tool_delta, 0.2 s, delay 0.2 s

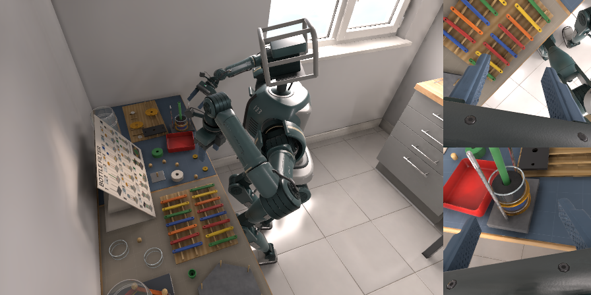R -133 853 1251, -66 53 -54, -64 0 77, 88. L -32 637 647, -13 99 11, 64 0 77, 59. Base. Camera 979, 1 69 72, 100 -2 0

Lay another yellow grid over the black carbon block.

R527583546483498511500 L501500500500500500499 B500500500
